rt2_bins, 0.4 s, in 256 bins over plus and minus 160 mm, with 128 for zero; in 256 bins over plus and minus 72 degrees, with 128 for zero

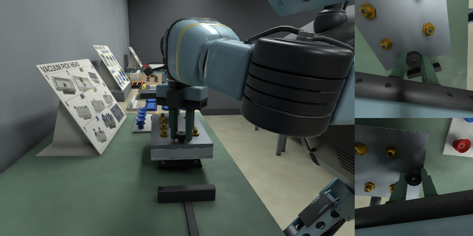R 489 -201 107, 0 0 -100, 33 -95 0, 28. L 487 43 108, 0 0 -100, -85 52 0, 28. Base. Camera 541 596 309, -8 -96 -28, -100 8 0

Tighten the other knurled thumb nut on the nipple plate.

0 128 128 128 129 128 45 207 128 128 129 128 128 45 207 128 128 128
